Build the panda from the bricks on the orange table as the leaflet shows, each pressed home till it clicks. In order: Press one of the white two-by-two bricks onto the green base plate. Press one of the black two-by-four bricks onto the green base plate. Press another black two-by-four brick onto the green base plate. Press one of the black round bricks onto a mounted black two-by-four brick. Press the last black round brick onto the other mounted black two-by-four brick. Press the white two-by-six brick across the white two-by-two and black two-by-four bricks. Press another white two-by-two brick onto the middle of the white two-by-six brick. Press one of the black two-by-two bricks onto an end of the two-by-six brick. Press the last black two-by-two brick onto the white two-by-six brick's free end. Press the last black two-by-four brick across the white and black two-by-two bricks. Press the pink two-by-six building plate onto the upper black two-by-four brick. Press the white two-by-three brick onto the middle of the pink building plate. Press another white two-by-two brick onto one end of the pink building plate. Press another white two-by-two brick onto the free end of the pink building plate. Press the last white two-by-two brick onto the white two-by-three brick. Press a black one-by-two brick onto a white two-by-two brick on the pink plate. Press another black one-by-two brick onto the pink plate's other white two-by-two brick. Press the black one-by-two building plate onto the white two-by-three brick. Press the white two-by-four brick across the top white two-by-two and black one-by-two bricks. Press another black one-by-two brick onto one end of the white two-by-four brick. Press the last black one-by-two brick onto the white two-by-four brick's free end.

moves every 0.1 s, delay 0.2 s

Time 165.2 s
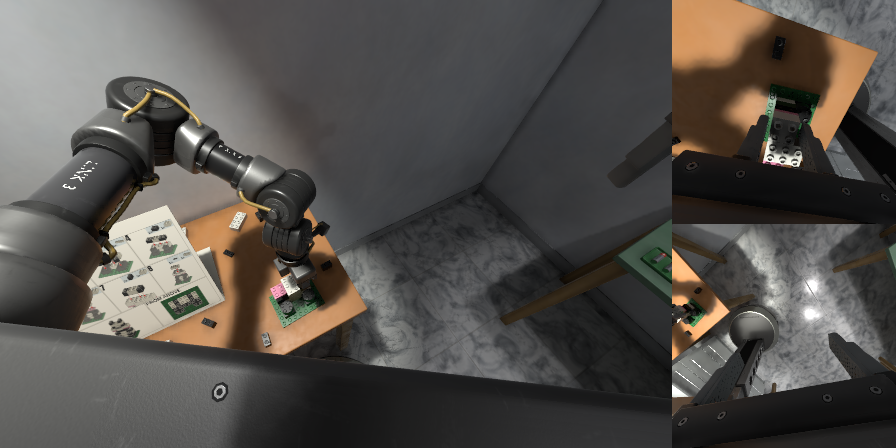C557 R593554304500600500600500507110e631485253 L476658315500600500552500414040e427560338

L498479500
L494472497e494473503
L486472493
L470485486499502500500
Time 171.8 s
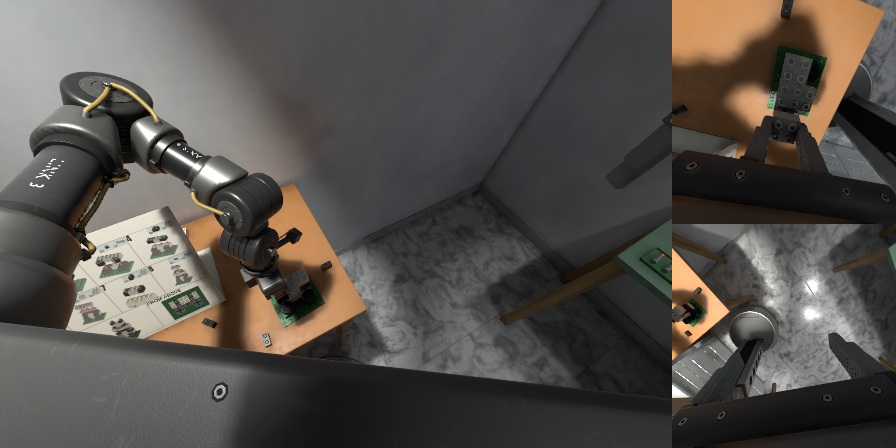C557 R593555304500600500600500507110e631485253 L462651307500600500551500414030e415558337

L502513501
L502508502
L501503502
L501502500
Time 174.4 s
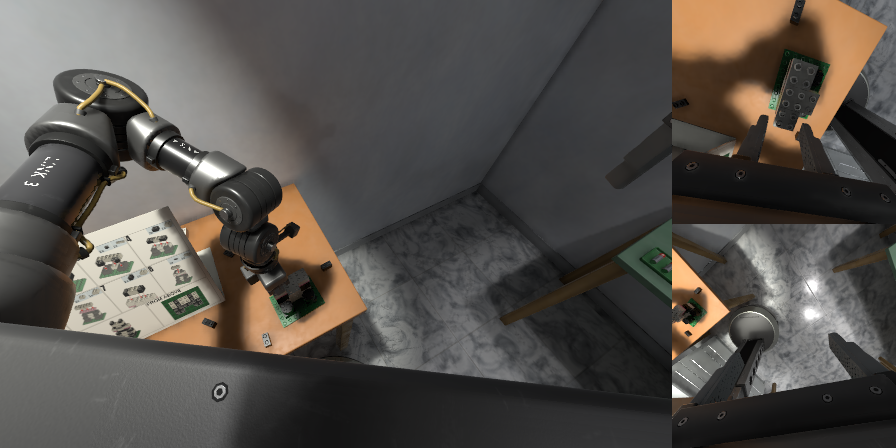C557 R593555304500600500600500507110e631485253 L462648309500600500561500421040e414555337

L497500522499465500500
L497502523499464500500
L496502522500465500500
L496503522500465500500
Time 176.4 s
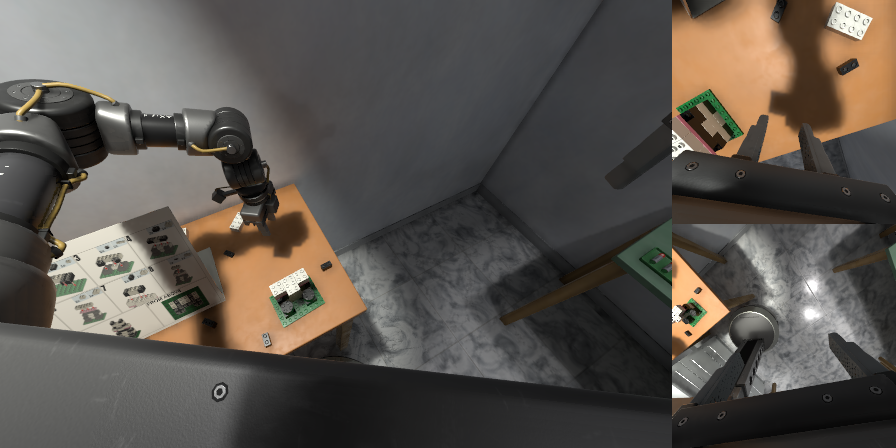C557 R593555304500600500600500507110e631485253 L452652351503600499509500600040e398557332

L486507520500465500500
L485507519500465499500
L483507519501465499500
L481507518501465499500
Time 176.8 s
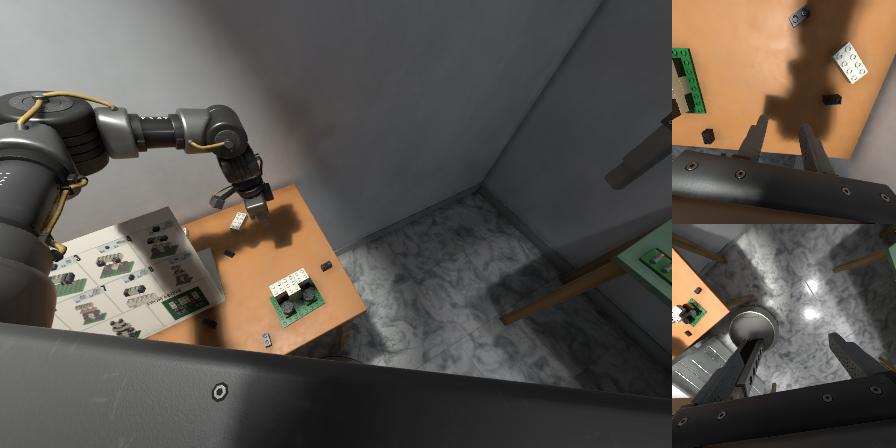C557 R593555304500600500600500507110e631485253 L447655360504600501460500592040e396561331

L480507518501465500500
L478508518501465500500
L476508517501465500500e494505496
L473508515502465499500
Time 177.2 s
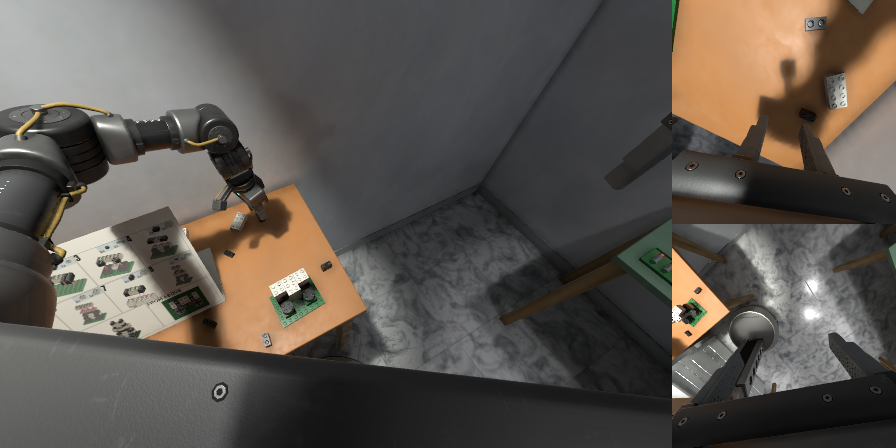C557 R593555304500600500600500507110e631485253 L440657367504600504422501563040e394564329

L469509513502465500500
L462510510502465500500
L455511506502466500500
L447512500502469500500
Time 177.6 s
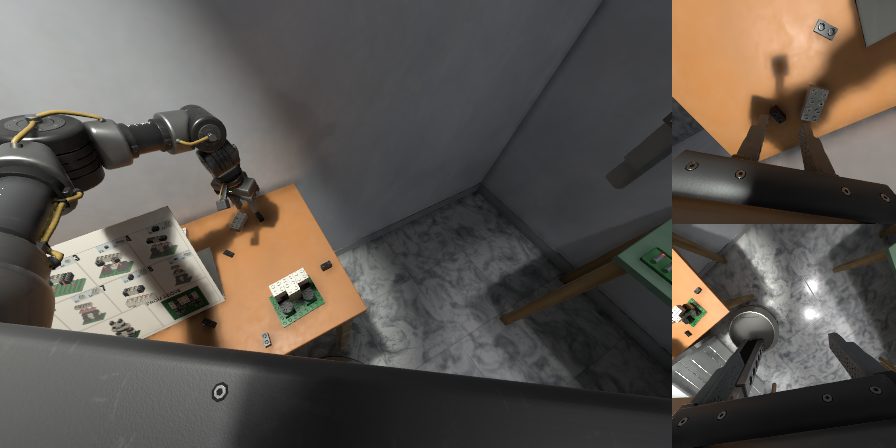C557 R593555304500600500600500507110e631485253 L429660373502600507402500519040e391567327

L443511493503475500500
L441510486503483501500e465500475
L442508482502489501500
L445506480502495501500
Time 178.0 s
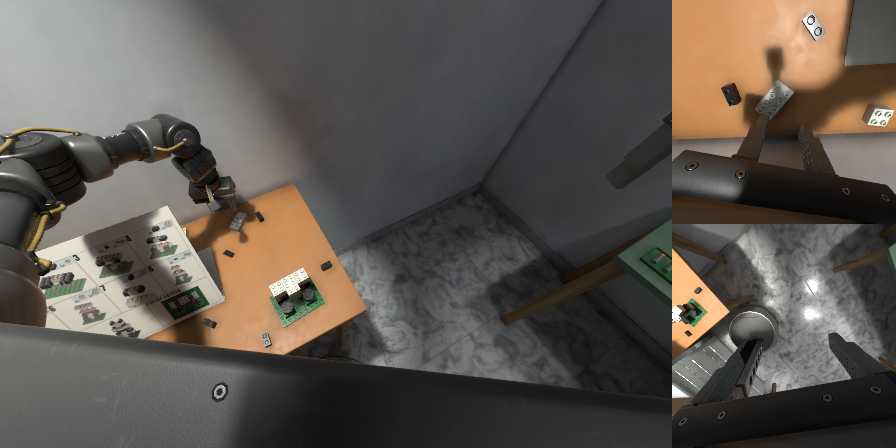C557 R593555304500600500600500507110e631485253 L409665374498600509403500477040e382570321

L447507478
L455508480502500500500
L461509484
L472510489
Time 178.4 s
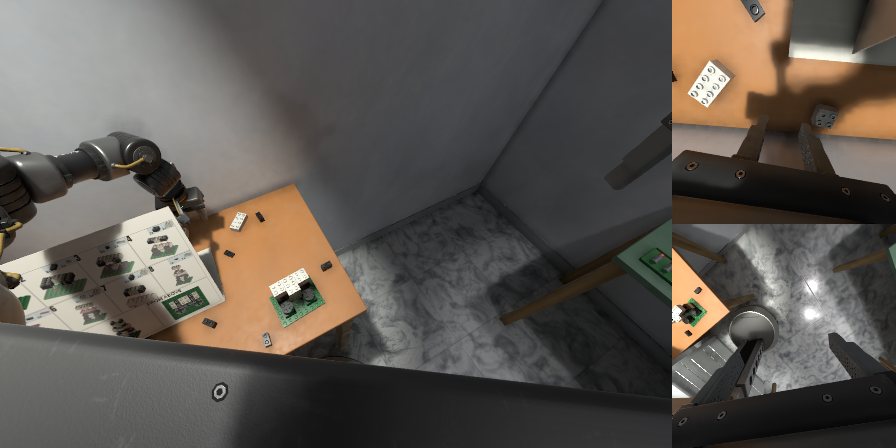C557 R593555304500600500600500507110e631485254 L388668366496599512405500468040e368570310

L481510493
L491507496500500501500
L496503499
hold
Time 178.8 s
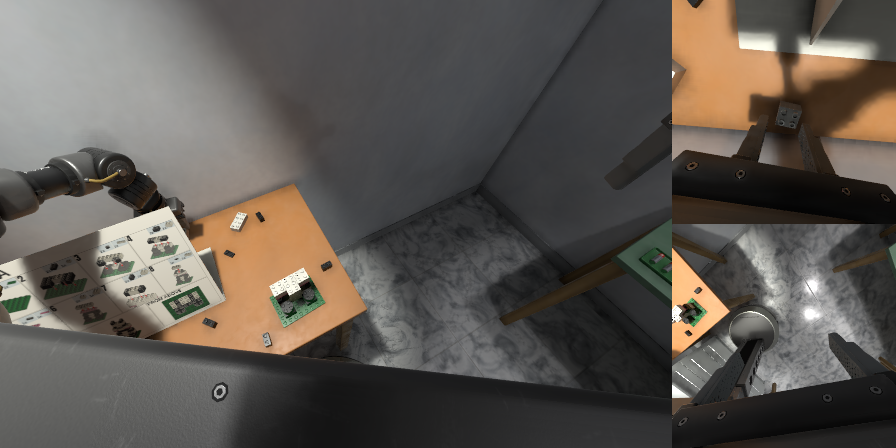C557 R593555304500600500600500507110e631485254 L375672361496599513405501468040e363570303

hold
hold
L501507500
L501514501500501500500
L501517500
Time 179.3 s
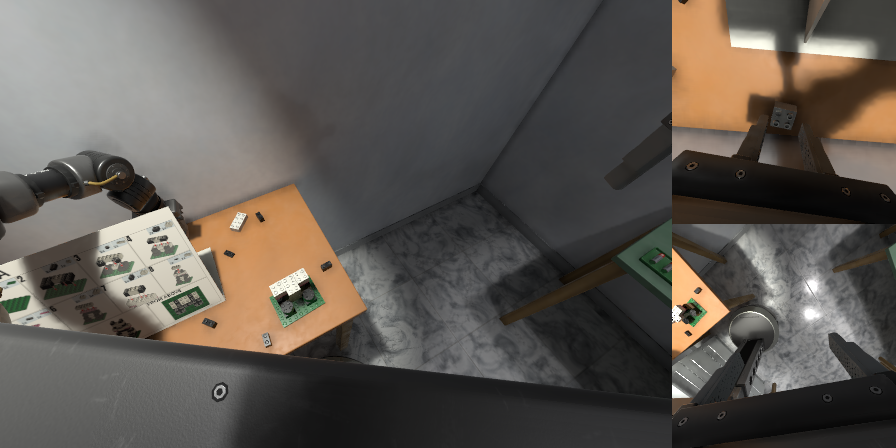C557 R593555304500600500600500507110e631485254 L374673361495599513405500468040e362571303

L501515501
L501511500
L500506500
L500502500
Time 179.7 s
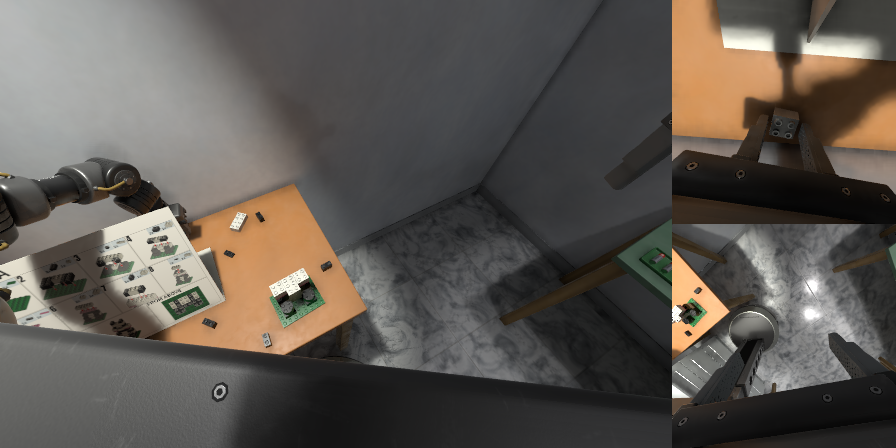C557 R593555304500600500600500507110e631485253 L375679361496599513405500468040e365575304

hold
hold
L500500500500500500460
hold
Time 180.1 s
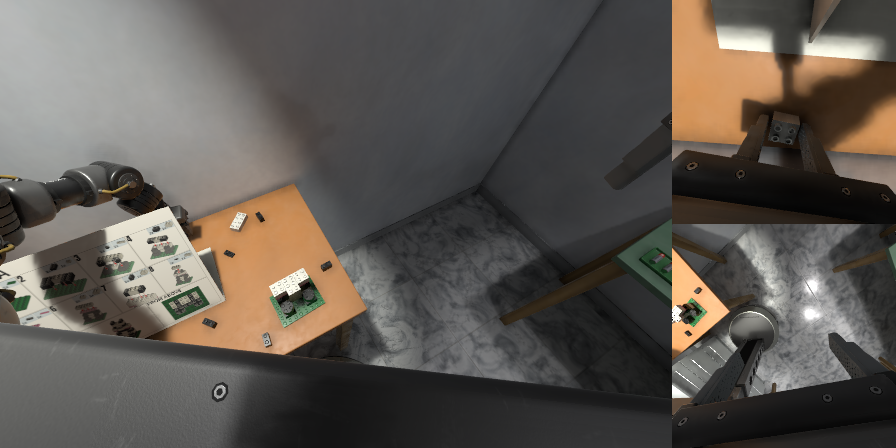C557 R593555304500600500600500507110e631485253 L374680361496599513405500468040e365575304

hold
hold
L500498500
L502490500e496490499
L505481501
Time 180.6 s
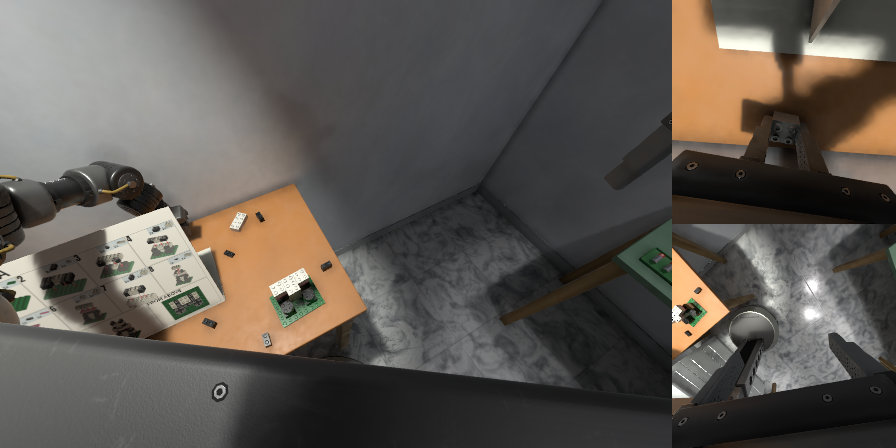C557 R593555304500600500600500507110e631485253 L374680361496599513405500468030e365575304

L515474506
L527473511
L541477516499501499500
L549484519
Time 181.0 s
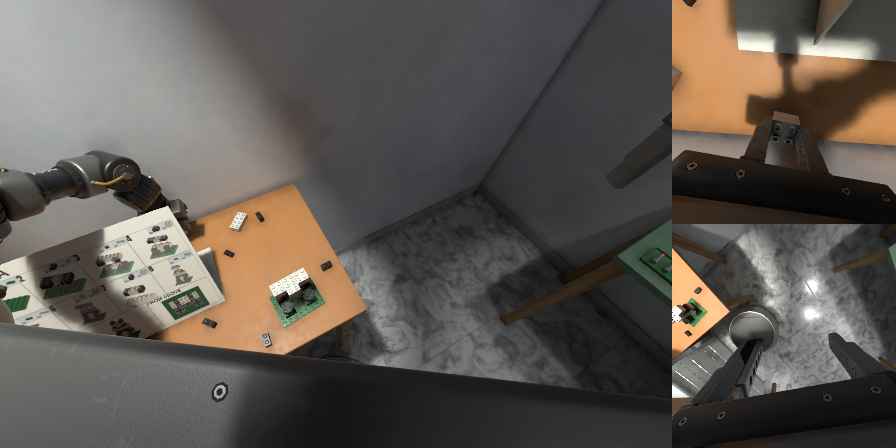C557 R593555304500600500600500507110e631485254 L378673363496599513405500468030e364571305

L553488519499503500500
L554489517499505500500e530498528
L556487512500509500500
L557486506500512500500
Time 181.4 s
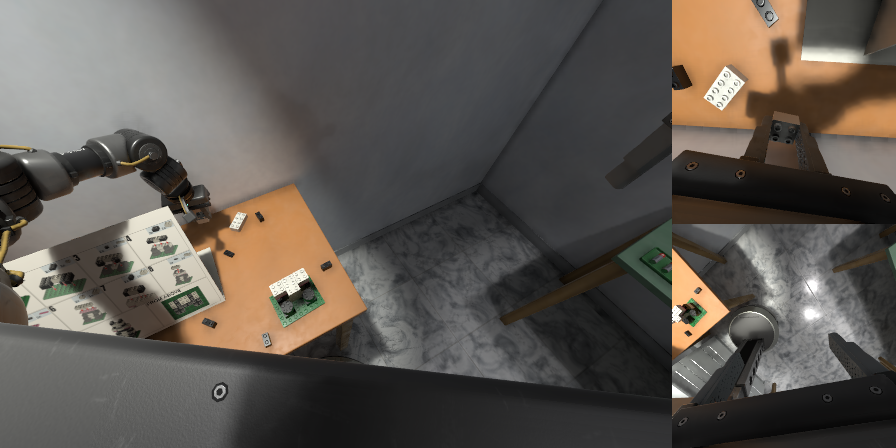C557 R593555304500600500600500507110e631485253 L397666369496599512404500471030e371570312

L556485498500515500500
L555483493501517500500
L553482486501520500500e515492512
L551482479501522500500e514492511
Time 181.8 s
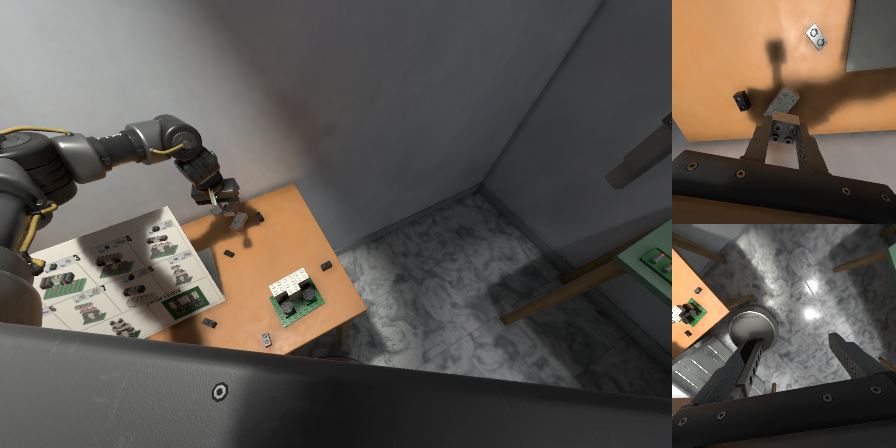C557 R593555304500600500600500507110e631485253 L419661371499599513401500488030e381569321

L547482471500524500500e510492508
L544483464500525500500e509492507
L538484460499525500500e508485508
L536485456499525499500e511484509
